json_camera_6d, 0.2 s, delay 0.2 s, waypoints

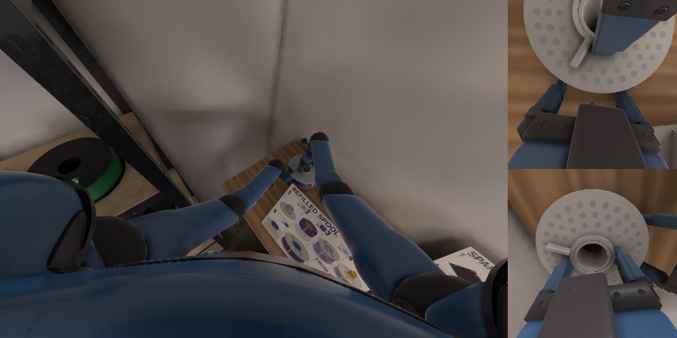R 295 -11 955, 0 53 85, -84 45 -29, 80. L 204 54 971, 45 28 85, 42 77 -48, 92. Base. Camera 1728, 0 -53 -85
{"right": {"position": [0.295, -0.011, 0.955], "rotation": [0.537, 0.714, -0.448, -0.843, 0.455, -0.286], "gripper": 0.080}, "left": {"position": [0.204, 0.054, 0.971], "rotation": [0.785, -0.576, -0.227, 0.424, 0.767, -0.482], "gripper": 0.092}, "base": [0.000, 0.000, 0.000]}

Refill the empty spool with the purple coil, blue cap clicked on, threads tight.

{"right": {"position": [0.293, -0.001, 0.967], "rotation": [0.519, 0.725, -0.454, -0.855, 0.439, -0.276], "gripper": 0.064}, "left": {"position": [0.213, 0.046, 0.977], "rotation": [0.785, -0.579, -0.222, 0.427, 0.765, -0.483], "gripper": 0.092}, "base": [-0.001, 0.000, 0.000]}
